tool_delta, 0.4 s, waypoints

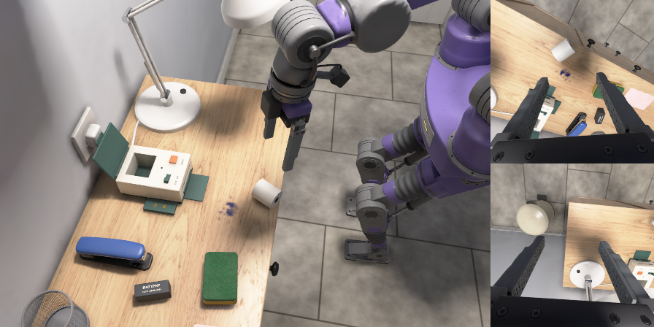R 107 514 793, 0 100 0, -18 0 -98, 80. L 61 598 459, -7 100 -6, 38 -3 -92, 70. Camera 805, 0 82 58, 100 0 0

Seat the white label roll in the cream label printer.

R500500500 L510476625496493444500
